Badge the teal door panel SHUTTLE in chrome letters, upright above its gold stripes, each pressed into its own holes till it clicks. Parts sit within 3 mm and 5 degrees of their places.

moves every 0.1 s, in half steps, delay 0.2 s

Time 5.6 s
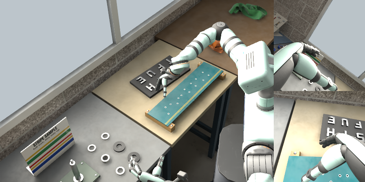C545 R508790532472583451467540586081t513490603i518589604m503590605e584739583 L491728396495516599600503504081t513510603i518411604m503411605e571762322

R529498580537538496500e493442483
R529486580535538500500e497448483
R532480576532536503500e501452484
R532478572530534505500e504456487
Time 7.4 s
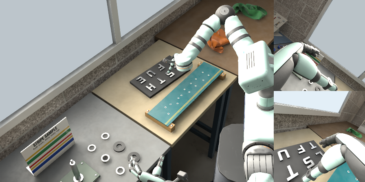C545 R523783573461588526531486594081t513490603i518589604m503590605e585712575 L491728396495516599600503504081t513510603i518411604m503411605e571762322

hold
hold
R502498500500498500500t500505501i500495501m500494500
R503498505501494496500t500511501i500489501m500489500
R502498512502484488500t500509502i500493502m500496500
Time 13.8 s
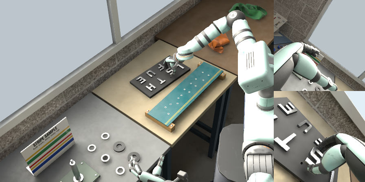C545 R523807589500600500435500576043t513511605i518566605m504566605e601725584 L491728396495516599600503504081t513510603i518411604m503411605e571762322

R494468452500556500500
R494480438500572498500
R494490428500584498500e391478459
R492496426500590500500e387486451
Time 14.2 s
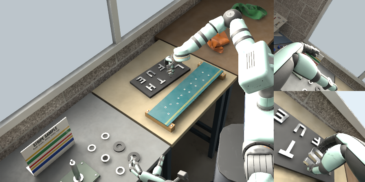C545 R521800579500600500470500595043t513511605i518566605m504566605e591721581 L491728396495516599600503504081t513510603i518411604m503411605e571762322

R492496426500590500500
R495498424500590498500
R495498424500590498500
R493498424500592500500
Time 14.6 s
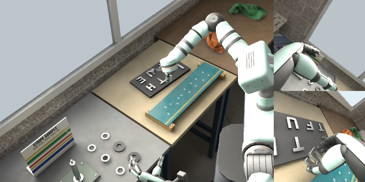C545 R520799565499600500529500596043t513511605i518566605m504566605e574720573 L491728396495516599600503504081t513510603i518411604m503411605e571762322

R495500424500592500500
R494498426498590500500
R494498428498590500500
R494500428500590500500
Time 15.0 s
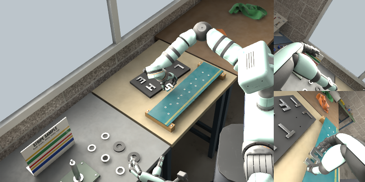C545 R518799548500600501584500555043t513511605i518566605m504566605e559725564 L491728396495516599600503504081t513510603i518411604m503411605e571762322

R494500426500590500500
R494502426498590502500
R495506430498588502500
R496508440498578502500
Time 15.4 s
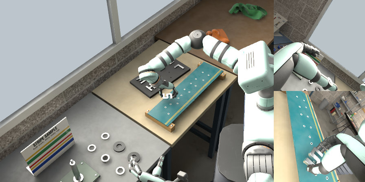C545 R516799531500600501599500490043t513511605i518566605m504566605e554734561 L491728396495516599600503504081t513510603i518411604m503411605e571762322

R496510451498566502500
R498510465498546500500
R499508482498526500500
R501506492500512502500
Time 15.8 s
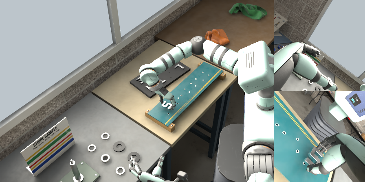C545 R515802519501600500580500440043t513511605i518566605m504566605e556746565 L491728396495516599600503504081t513510603i518411604m503411605e571762322

R502504498
hold
hold
hold
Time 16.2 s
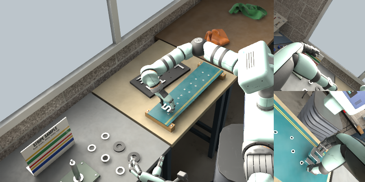C545 R514803517500600500575500433043t513511605i518566605m504566605e557749565 L491728396495516599600503504081t513510603i518411604m503411605e571762322

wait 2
R504500503
R504502503
R504502503
R504502503
R504502503
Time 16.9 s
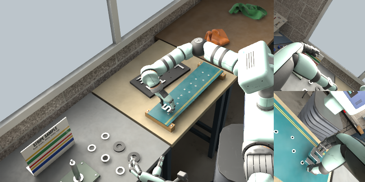C545 R514804517500600500575500433043t513511605i518566605m504566605e557749566 L491728396495516599600503504081t513510603i518411604m503411605e571762322

R502504500
R502506500
R502508500
hold
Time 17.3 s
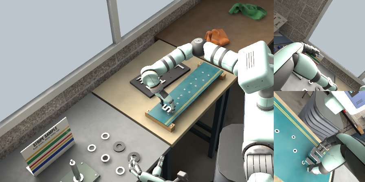C545 R514805517500600500575500433043t513511605i518566605m504566605e557750566 L491728396495516599600503504081t513510603i518411604m503411605e571762322

hold
hold
R502498500t501509499i500495499m500497499
Rt500501500i500500501m500499500
Rt500499500i500501500m500501500
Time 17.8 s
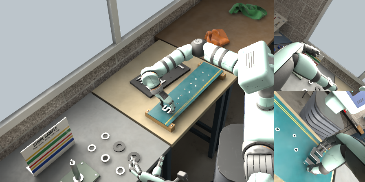C545 R514806517500600500575500433043t513510605i518566605m504566605e557750565 L491728396495516599600503504081t513510603i518411604m503411605e571762322

Rt500499500i500501500m500502500
Rt500498500i500502500m500502500
R504496503t500498500i500503500m500503500
R504492503t499495500i500506500m500506500
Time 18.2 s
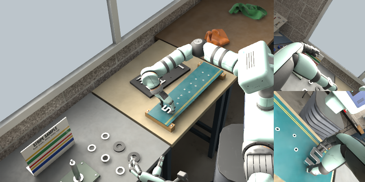C545 R514806517500600500575500433047t514508605i518568605m504568606e557750565 L491728396495516599600503504081t513510603i518411604m503411605e571762322

R504488501t499497500m500505500
R504486499i500503500
R507488497
R516490489
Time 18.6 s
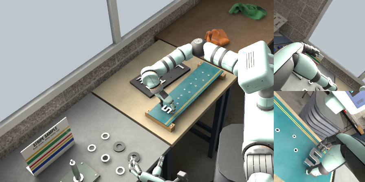C545 R514805517500600500575500433056t513505605i518573605m503573606e557750566 L491728396495516599600503504081t513510603i518411604m503411605e571762322

R525492482e505512505
R528494480
R525498482
R516504489
